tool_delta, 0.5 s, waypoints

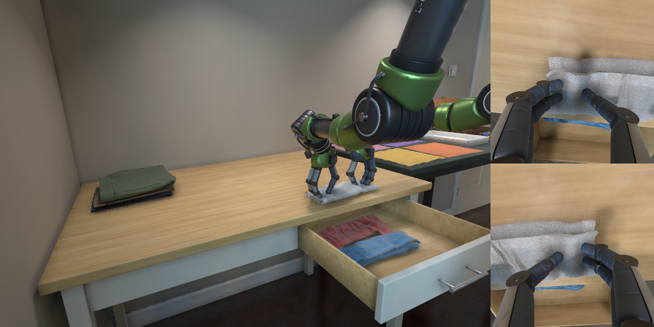R 395 339 928, 1 100 0, 91 -1 42, 27, tips 0 -22 145, 12 22 146, -12 22 146. L 243 339 856, -1 100 0, 91 1 43, 28, tips 0 23 145, 12 -22 146, -12 -22 146. Base. Camera 1184, -1 26 97, 100 5 0

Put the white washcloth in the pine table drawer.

R500495503499500500473t500524491i500479494m500480494 L500505503502500500472t500475489i500521493m500522493 B500500500
